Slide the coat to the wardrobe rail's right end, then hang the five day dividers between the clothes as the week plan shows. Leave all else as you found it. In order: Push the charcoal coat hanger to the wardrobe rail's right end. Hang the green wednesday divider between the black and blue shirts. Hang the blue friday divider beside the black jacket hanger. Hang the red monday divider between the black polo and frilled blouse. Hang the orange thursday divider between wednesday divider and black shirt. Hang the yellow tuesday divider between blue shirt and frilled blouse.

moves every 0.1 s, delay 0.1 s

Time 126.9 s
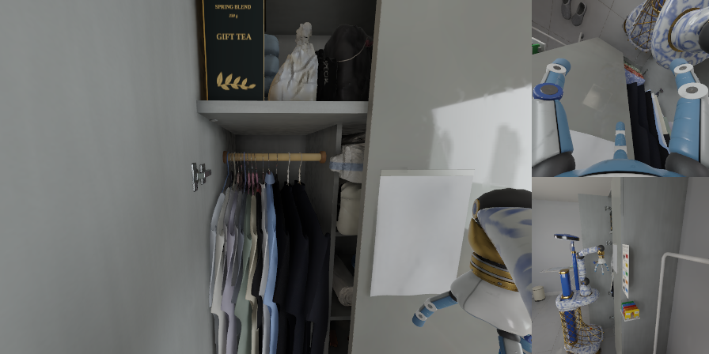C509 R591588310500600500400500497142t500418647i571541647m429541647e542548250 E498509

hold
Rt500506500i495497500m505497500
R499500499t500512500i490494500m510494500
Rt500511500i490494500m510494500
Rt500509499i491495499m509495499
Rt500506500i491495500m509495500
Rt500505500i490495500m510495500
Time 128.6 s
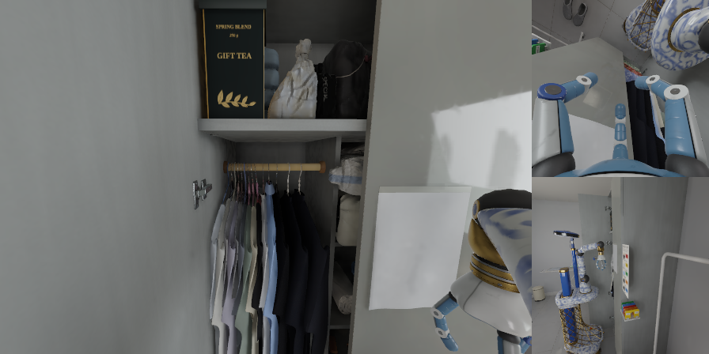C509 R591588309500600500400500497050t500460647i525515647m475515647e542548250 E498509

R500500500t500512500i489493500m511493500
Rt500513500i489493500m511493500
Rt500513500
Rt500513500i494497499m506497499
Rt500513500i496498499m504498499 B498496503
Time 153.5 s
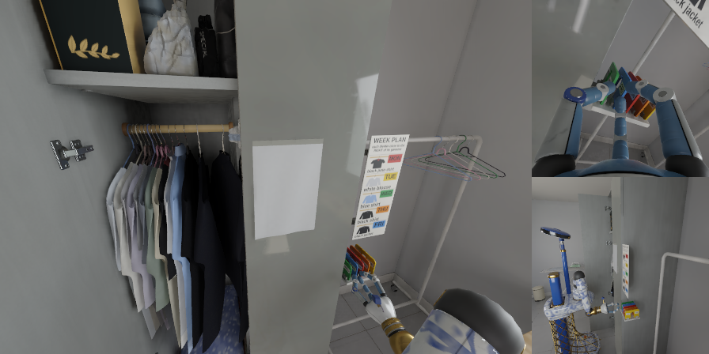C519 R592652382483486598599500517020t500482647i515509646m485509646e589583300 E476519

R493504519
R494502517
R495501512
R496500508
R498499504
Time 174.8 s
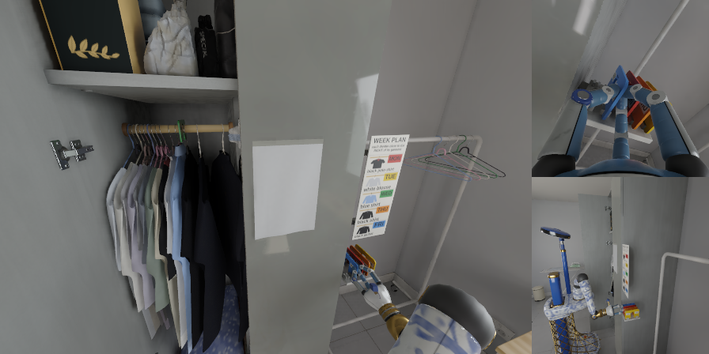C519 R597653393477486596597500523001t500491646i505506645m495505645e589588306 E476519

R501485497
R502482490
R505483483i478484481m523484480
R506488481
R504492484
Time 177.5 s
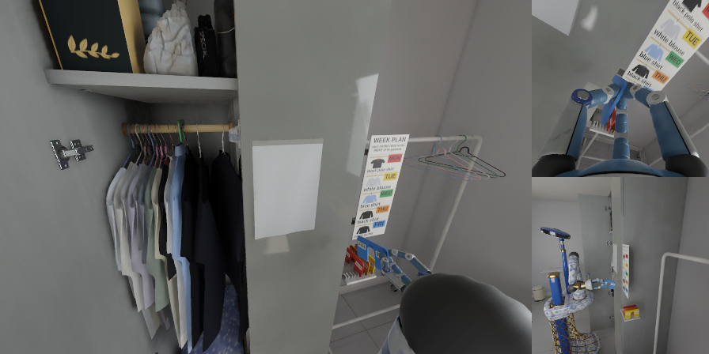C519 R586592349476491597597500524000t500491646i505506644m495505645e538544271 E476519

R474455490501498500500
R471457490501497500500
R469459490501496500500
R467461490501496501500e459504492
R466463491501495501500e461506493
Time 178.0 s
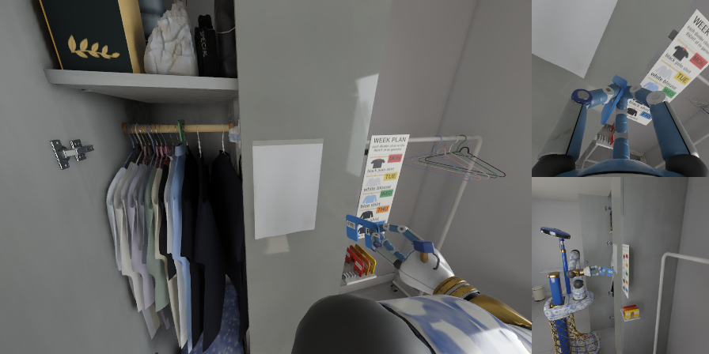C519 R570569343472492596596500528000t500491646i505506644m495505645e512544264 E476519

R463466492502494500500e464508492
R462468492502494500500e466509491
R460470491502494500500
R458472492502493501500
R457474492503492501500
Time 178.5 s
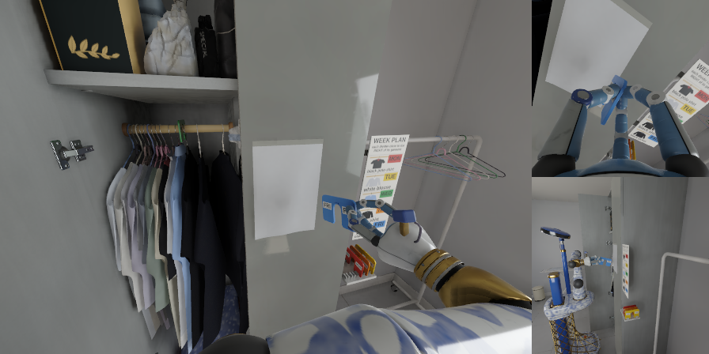C519 R549551339463490592593500537000t500491646i505506644m495505645e493550259 E476519

R455476493503492501500e473514489
R453478493503491501500e476516482
R451480494503491502500e481517473
R452481494504491502500e482517475
R452482496504492502500e481517482
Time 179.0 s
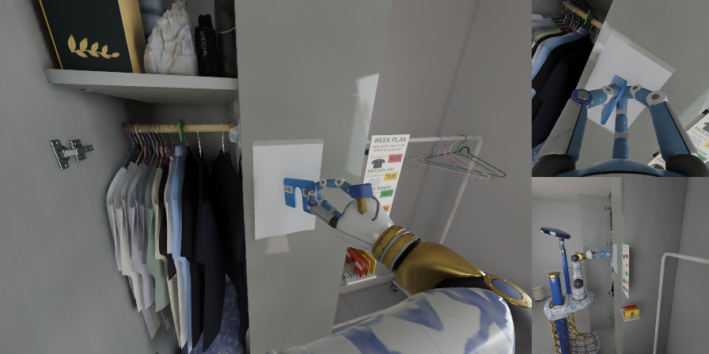C519 R523538335450484585586501551000t500490646i505506644m495505645e480559248 E476519

R453483500503493502500e482518486
R455483503503495502500e483518488
R456483506503496502500e484517490
R458485510503498502500e484516493
R460486513503499502500e484516496
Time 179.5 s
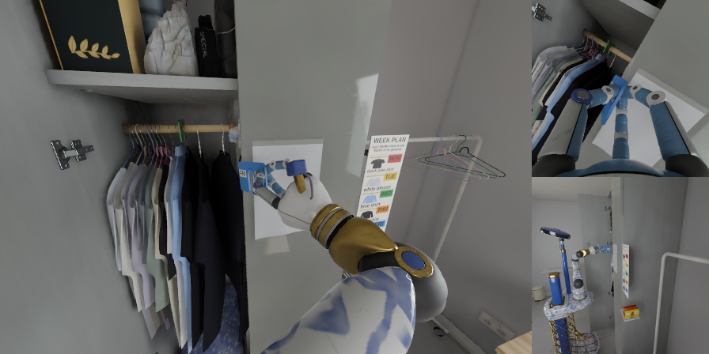C519 R498529337443478579581500559000t500490646i505506644m495505645e470569242 E476519

R462486516503501502500e485516499
R464487520503503502500e484516502
R465488524503505502500e483516506
R467489527503506502500e483516510
R469490530503507502500e483516514
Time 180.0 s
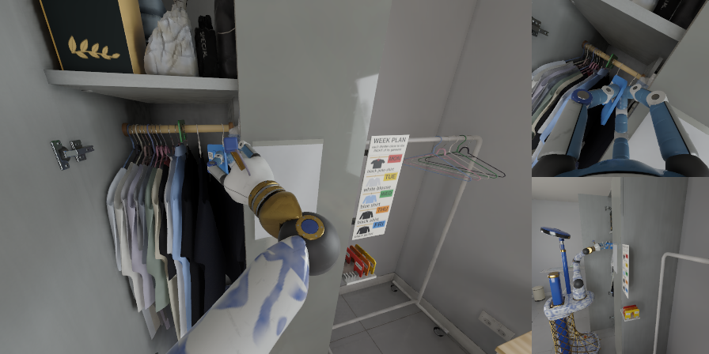C519 R478522348447473581584500555000t500490646i505506644m495505645e462577244 E476519

R471491534503509502500e482516518
R472492538503511502500e481517522
R474492541503512502500e482517526
R478493541503513501500e485516528
R482495538502512501500e488514526
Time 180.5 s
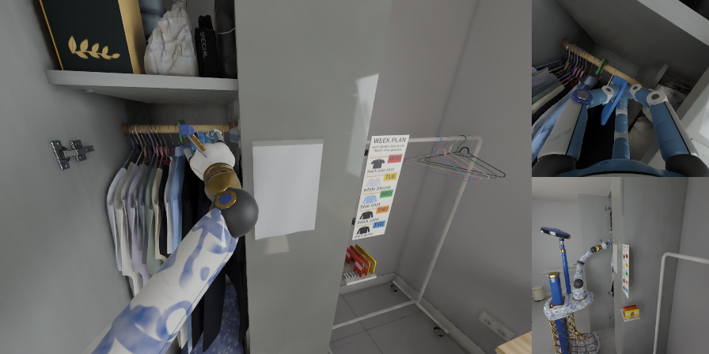C519 R463517368463468587592500539000t500490646i505506644m495505645e453585256 E476519

R488497528502510501500
R493498518502507500500
R497498509
R500499504
hold
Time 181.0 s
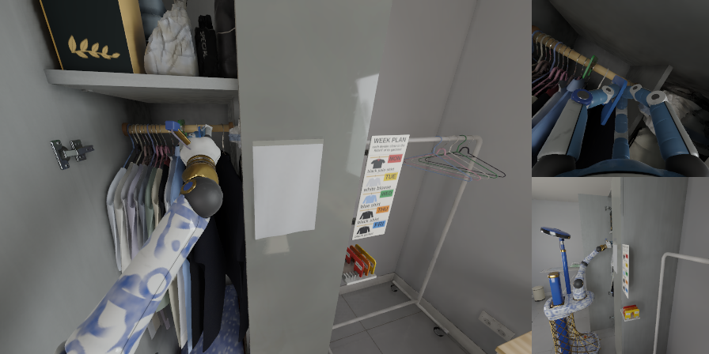C519 R458516379475466591596500527000t500490646i505506644m495505645e451588263 E476519

R501499500500501500500
hold
hold
R499499501503500501500
R498498503507499502500
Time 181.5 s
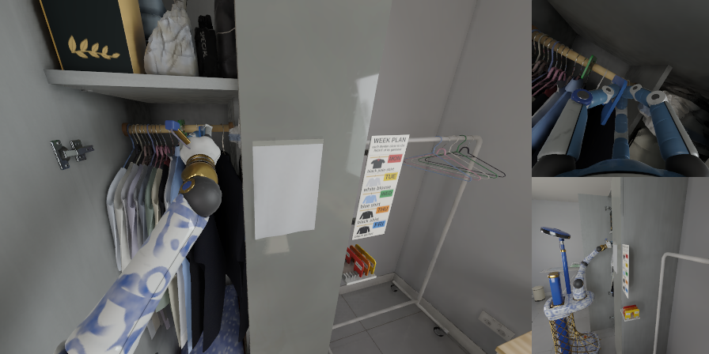C519 R458516379476465591597500526000t500490646i505506644m495505645e450589263 E476519

R496497505511499502500
R495496506514499502500
R494495506516500503500e487540540
R494495508516500504500e490550554
R492492515512500502500e499542559
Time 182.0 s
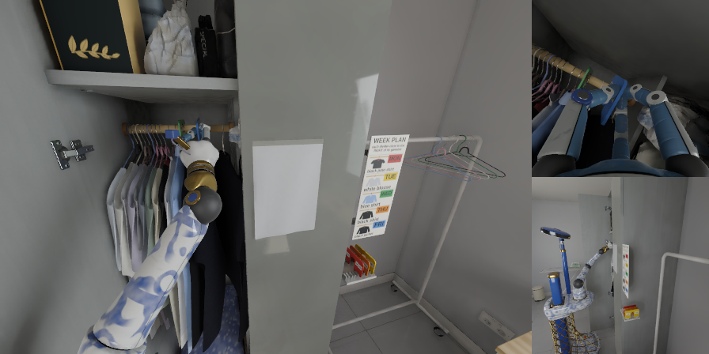C519 R457512382478444580597498526000t500490646i505506644m495505645e445606281 E476519

R493492515506500501500e504522540
R497496507
hold
hold
hold
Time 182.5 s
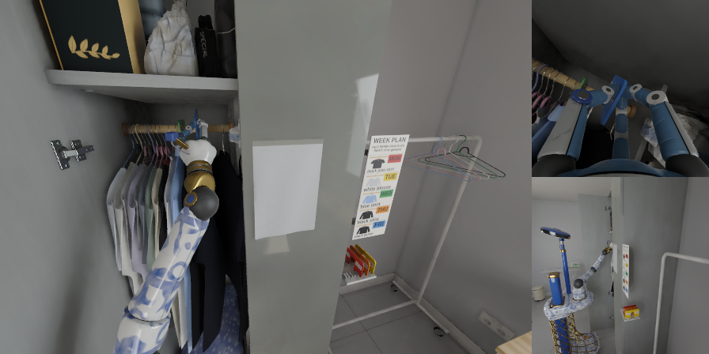C519 R455510386479438575597498526000t500490646i505506644m495505645e446611291 E476519

R502495498498500499500
R502490497496499498500
R501486504495499498500
R498485515495500498500
R494486525
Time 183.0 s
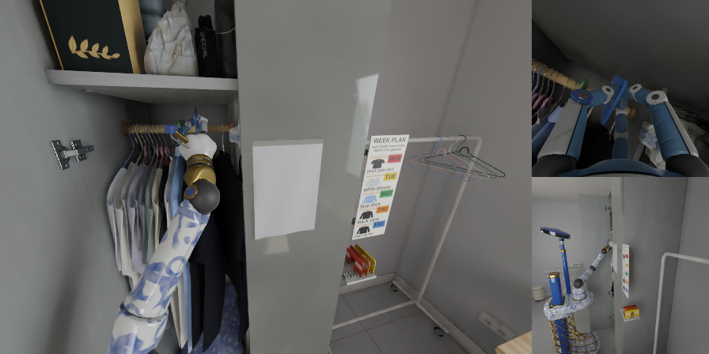C519 R455505388476443579596497527000t500490646i505506644m495505645e448601290 E476519

R492489531
R492492533
R492494533
R492495532e514493524
R492497530499500500500e514493523
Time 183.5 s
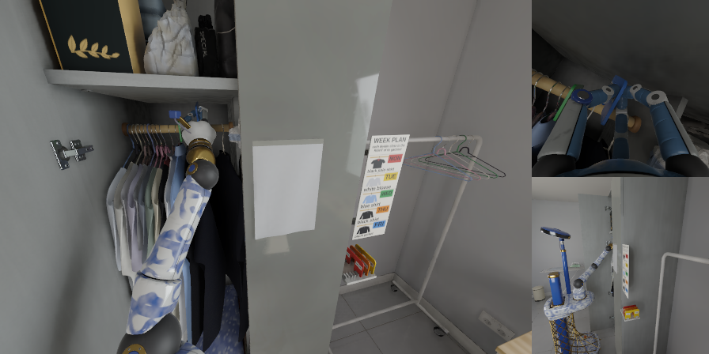C519 R451500404476444579596497526000t500490646i505506644m495505645e455595301 E476519

R494501524
R496505516499500499500
R497510510497500499500
R499513506495500499500
R499515504493500498500
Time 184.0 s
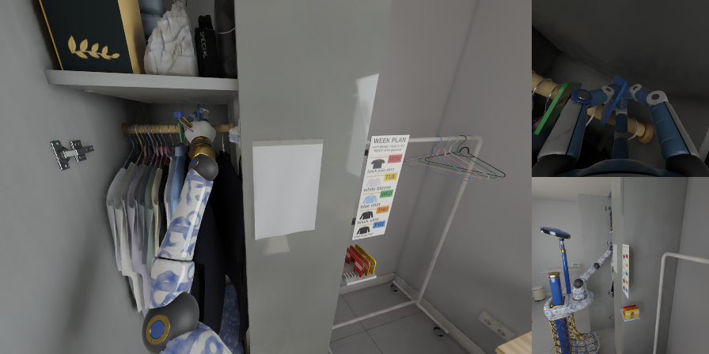C519 R448503414476447582596497527000t500490646i505506644m495505645e457594305 E476519

R500517504491500497500
R500516504491500498500
R500513503492500498500
R500507502
R500502502498500500500
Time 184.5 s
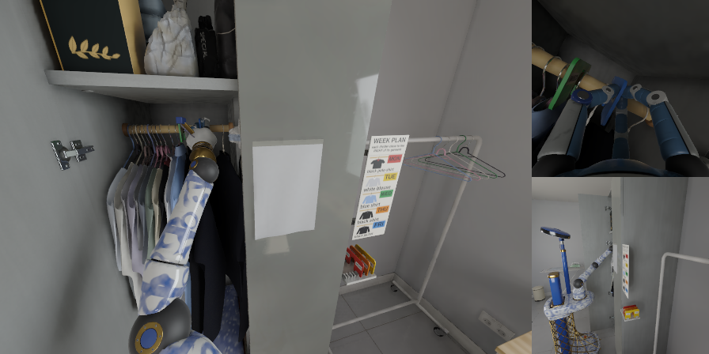C519 R447512416474460588596497527000t500490646i505506644m495505645e456591300 E476519

hold
hold
Rt500517490i483488486m518488486
Rt500506497i494496496m506496496
Rt500499500i501500500m499500500
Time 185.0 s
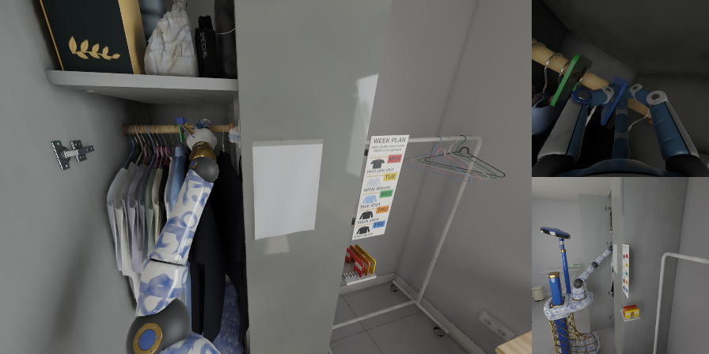C519 R447512416474461588596498527001t500490646i505506644m495505645e456590300 E476519

Rt500499500i501500500m499500500
Rt500499500i501501500m499501500
R500500501t500499499i501501499m499501499
Rt500498499m498501499
Ri501500500
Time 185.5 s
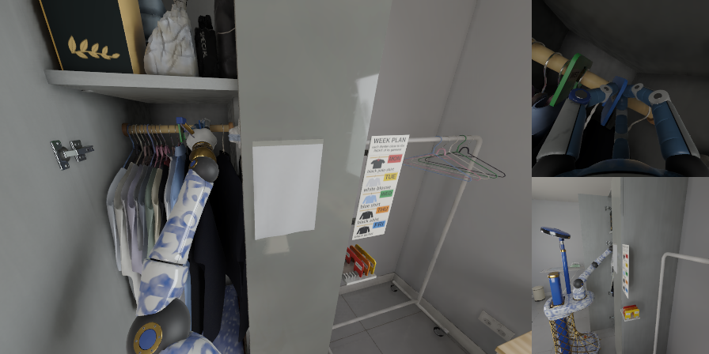C519 R447512416474461588596497527007t500487646i508507645m493507645e456590300 E476519

R501499498m499500500
R503499491i503500501m497500501
R505499482t500499501i503500502m497500502
R509499469499500500500i504500502m496500502
R513500459498501499500e488501467
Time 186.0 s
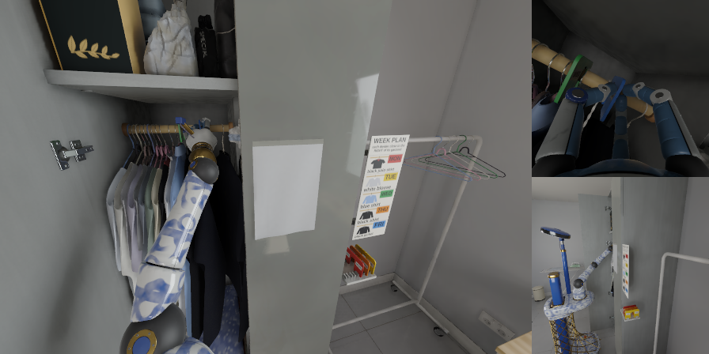C519 R449512411474461588596497528011t500485646i511507646m489507646e454591293 E476519

R516500452496501499500e490498460
R518501449493501499500e494492454
R521503448490501498500e499487452
R523504449489502498500e503486453
R524505451488502498500e506488457
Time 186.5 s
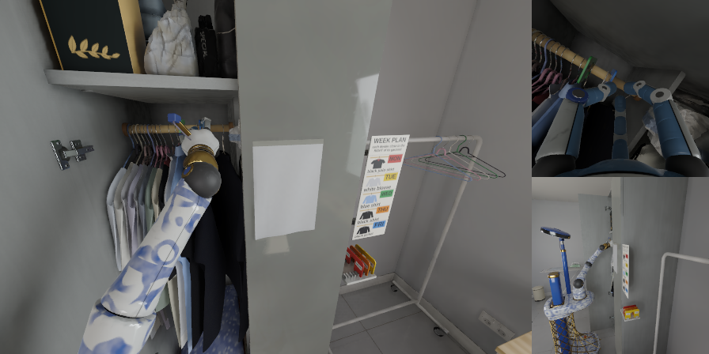C519 R458514384474472592596498527014t500485647i513507647m487507646e451587270 E476519

R524506452488502498500e508490462
R527507455489502498500e508491468
R529508460490502498500e508492474
R532511467491501498500e509492479
R535513473492500499500e510491483
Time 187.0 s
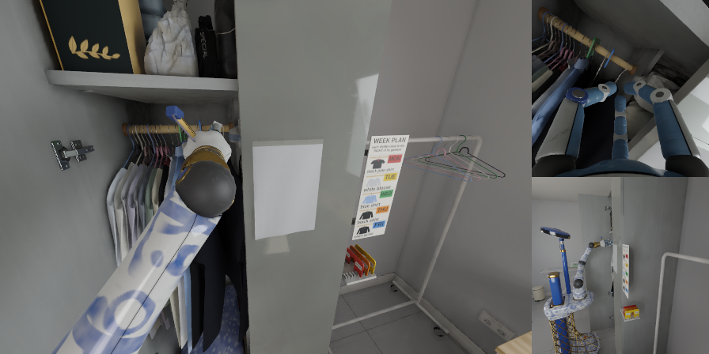C519 R471518359475490596597499525014t500485647i513507647m487507646e455583253 E476519

R540514480494500499500e510490487
R543516485496500499500e511488490
R546519492497499500500e512486493
R548521497e514483497
R550522500499499500500e517480501
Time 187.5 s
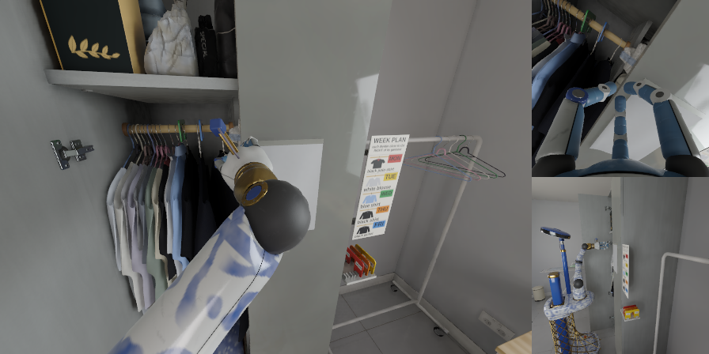C519 R494528350473498596596500527014t500485647i513507647m487507646e461576247 E476519

R551522501500498499500e520476504
R552523502500498500500e523474506
R552524503500499500500e526473508
R550525503500499500500e529473510
R549525503500499500500e531474512
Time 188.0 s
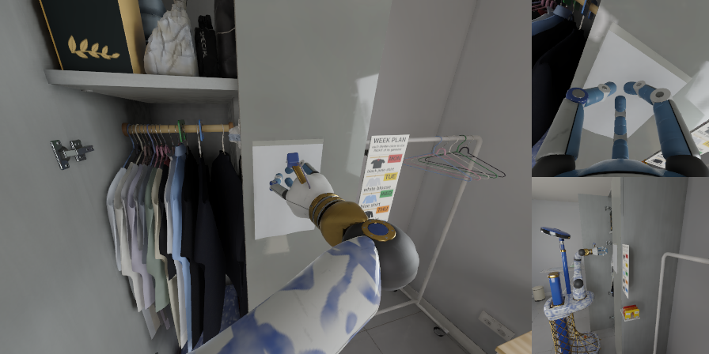C519 R521541351469497595595499531014t500485647i513507647m487507646e475562251 E476519

R548527504e533475513
R546530504500500500500e535476514
R544532505501500500500e538478515
R543533505e541480516
R541534506500501501500e542483516
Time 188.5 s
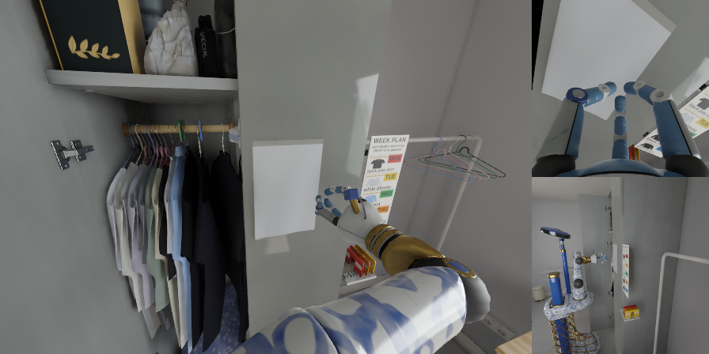C519 R545557352468495594595499532014t500485647i513507647m487507646e496549259 E476519

R540536506500502501500
R538538506
R537539507501502500500
R535540508501502500500
R533543508500502500500
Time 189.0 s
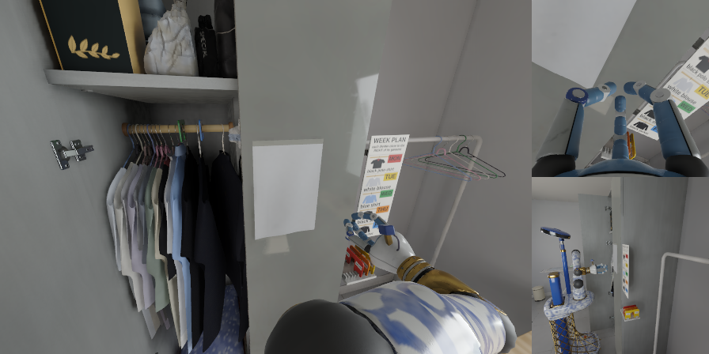C519 R566577355469493595595500531014t500485647i513507647m487507646e523543268 E476519

R532545509500503500500
R531546509501504500500
R530546509501504501500
R529547509500504501500
R528548510500503500500e553521514
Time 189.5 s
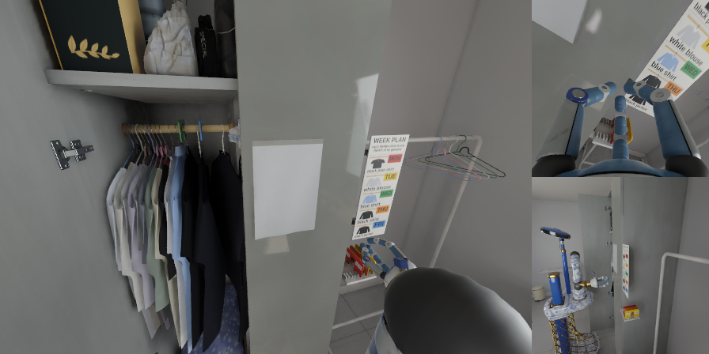C519 R583601360474490596597500526014t500485647i513507647m487507646e552549278 E476519

R528548510500503500500
R528548509501504500500
R527548509501504500500
R526546510500503500500
R524544513500503500500
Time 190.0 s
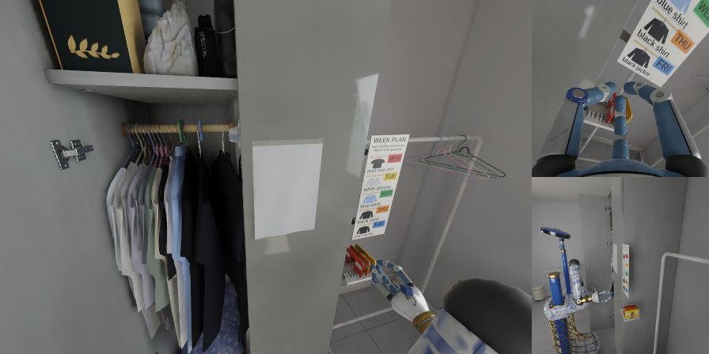C519 R598627365479488597598499521014t500485647i513507647m487507646e579566286 E476519

R518540518500503500500
R511536523500503501500
R506529527
R502523528
R499516523500501500500
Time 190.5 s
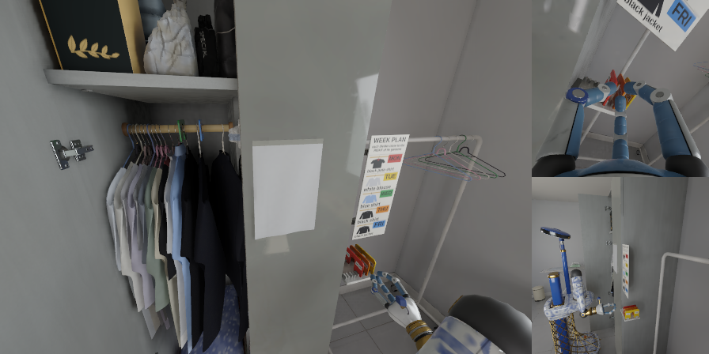C519 R606646377482486598598500518014t500485647i513507647m487507646e591583296 E476519

R498509516
R498503508
R499501503
hold
hold
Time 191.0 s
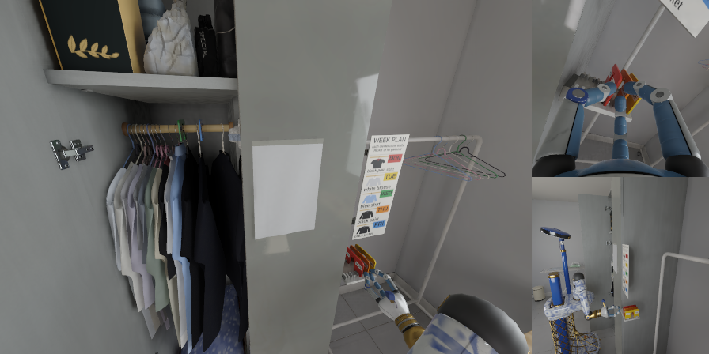C519 R606650383483486598599500517014t500485647i513507647m487507646e591585299 E476519

hold
hold
R500502505t500498500i503502500m498501500
R500504511t500497500m497502500
R500505515
R499505515
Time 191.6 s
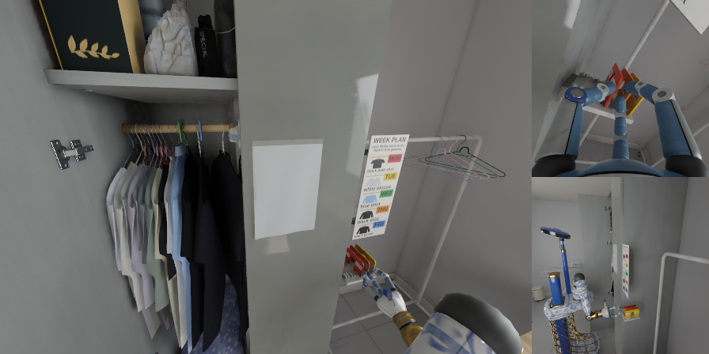C519 R606652387483486598599500517019t500482647i515509647m485509646e592587301 E476519

R498503514500500500500
R497500513
R496500510
R496500507
R497500505
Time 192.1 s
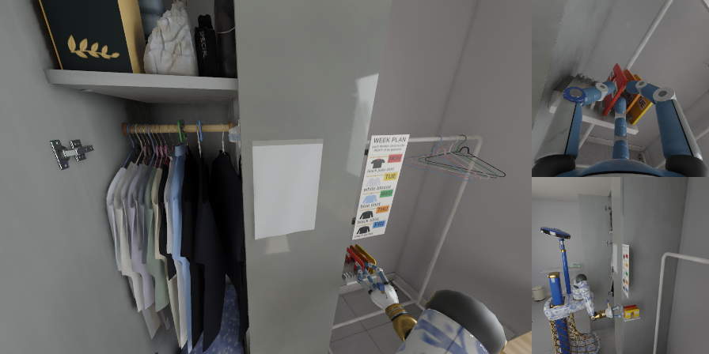C519 R604653393483486598599500517020t500482647i516509647m484509646e591589304 E476519

hold
hold
hold
R500500501t500505500i495497500m504498500
R499500502
R500500502500499500500t500505500i495497500m504497500
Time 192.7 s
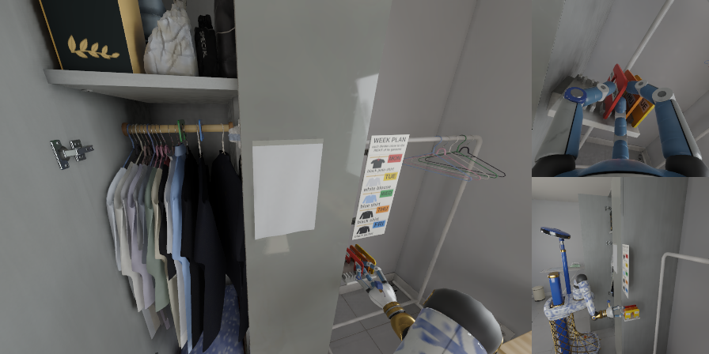C519 R604653394483486598599500517014t500486647i513507647m487508647e591589305 E476519

R501500500500498500500t500505500i495497500m504497500
R501500500500497500500t500505500i495497500m504497500
R501500500500497500500t500500499i499499500m505497500
R501499500500497500500i500499499m506497499
R501499500500498500500t500500499m506496499
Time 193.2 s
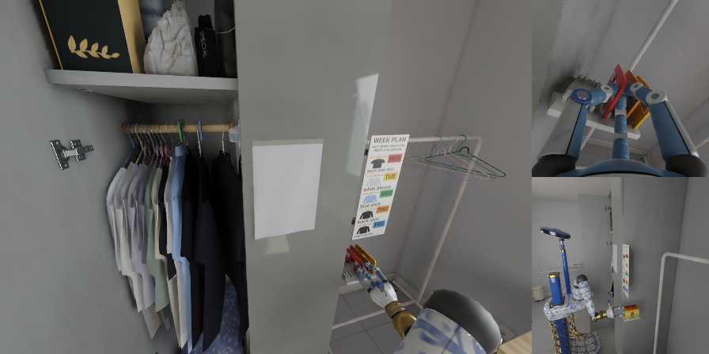C519 R604653394478486597598500522007t500487647i509506647m492506647e591590305 E476519

Rt500507497i493495496m506496496
R500500500500499500500t500516493i482489489m515490489
Rt500523487i473485480m524485479
R500498500t500524486i473484478m526484477
R500492500
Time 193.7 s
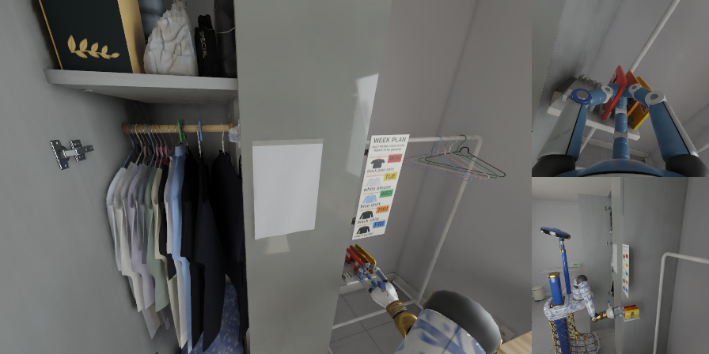C519 R604652394477486596597500523000t500489646i505504646m495504646e591591305 E476519

R501485497i474484478
R503482490
R504483483
R505488482t500522486
R504492484
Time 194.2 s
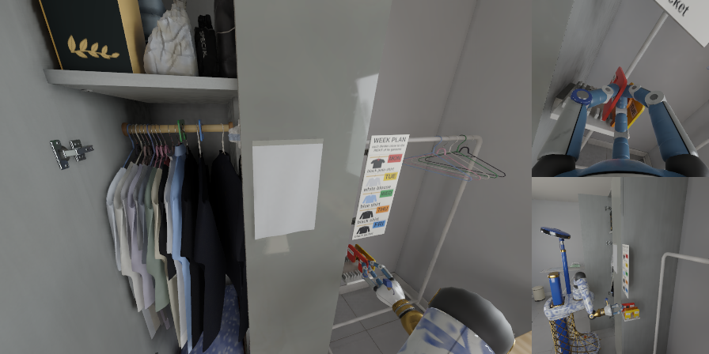C519 R606645388477487596597500523000t500490646i505504646m495505646e589584300 E476519

R502496491
R501499497
hold
hold
R501496492
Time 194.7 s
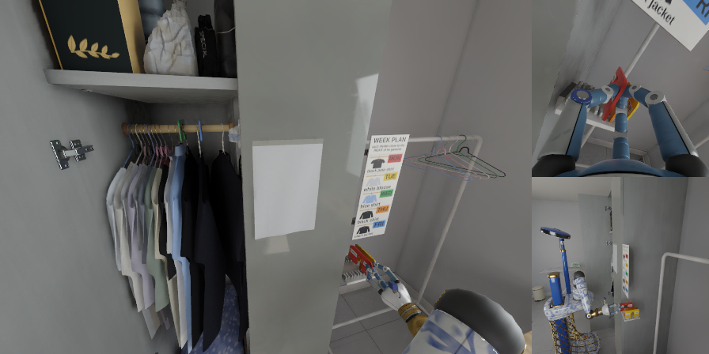C519 R606644386477486596597500523000t500490646i505504646m495505646e589583299 E476519

R503493483
R505488472
R506483465
R504479461
R499474462
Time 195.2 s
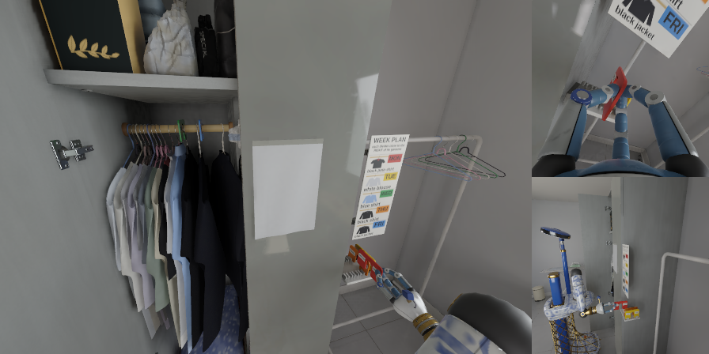C519 R609636371477487596597500523000t500490646i505504646m495505646e587575290 E476519

R493470466499499499500
R487466471
R481462477499499500500
R476458483499498500500
R472456486499498499500
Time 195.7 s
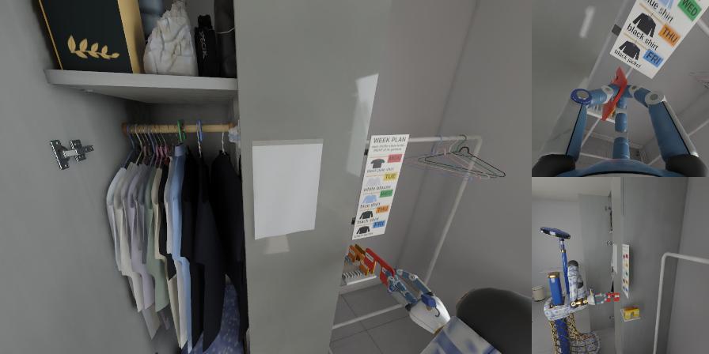C519 R601618356476489597597500524000t500490646i505504646m495505646e571558281 E476519

R470455487498498499500
R469455487
R469455488499498500500
R468455489499497500500
R467456489499497499500
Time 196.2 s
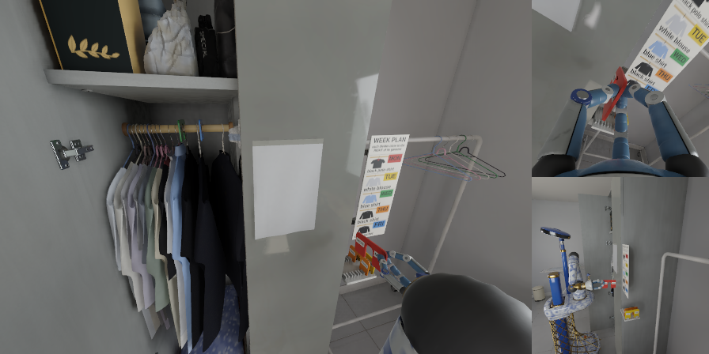C519 R584594349474494596597500526000t500490646i505504646m495505646e541545272 E476519

R467457488500497499500
R467458488500496500500
R466459489501496501500e452501490
R464460490502495501500e454504492
R463462491502494500500e459506492
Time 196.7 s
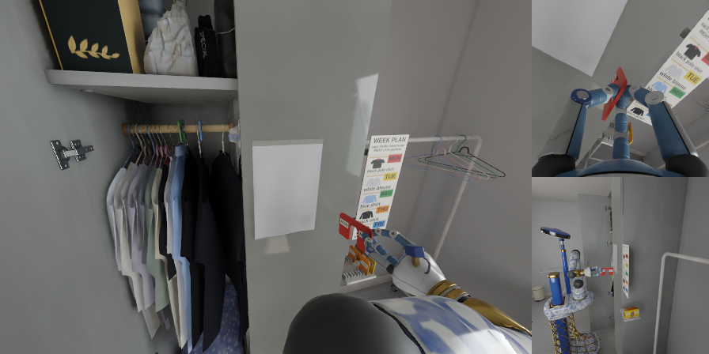C519 R565572343469494595595500531000t500490646i505504646m495505646e513544265 E476519

R463463491502494500500
R462464490503493501500
R461464491504492502500
R460466492505492502500
R460467493505492502500e477512481
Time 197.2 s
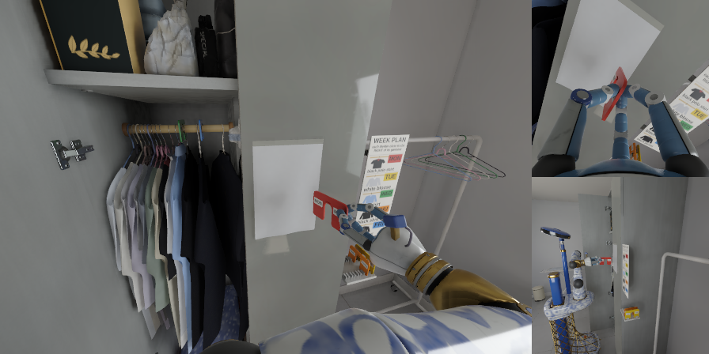C519 R544552338458489590591500542000t500490646i505504646m495505646e493550259 E476519

R459468492505491502500e481512479
R458469492506490503500e483511482
R457470494506490503500e483512484
R456472496506491503500e483513485
R456474498505492504500e483515485
